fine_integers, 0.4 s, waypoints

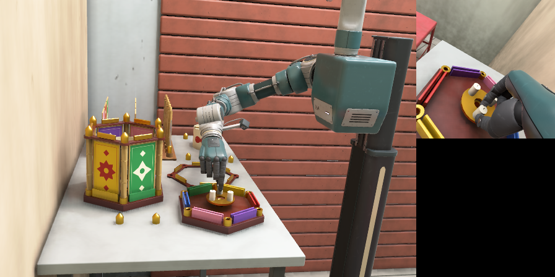R 436 135 62, -6 24 -97, 11 97 23, 4, tips 15 33 124, 16 58 125, 7 45 63, -10 42 56, -22 42 51. Base. Camera 666 1198 514, -17 -95 -28, -99 15 7
43586,13481,6224,-1591,-30390,-3633,372,1498,3256,12424,1617,5764,12549,655,4491,6305,-1048,4224,5604,-2200,4198,5100,0,0,0

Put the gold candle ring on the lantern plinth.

43654,13476,5241,-1611,-30285,-3726,0,1709,4879,11838,1886,4087,11906,651,4496,6302,-979,4141,5706,-2160,4194,5093,14,-3,-4
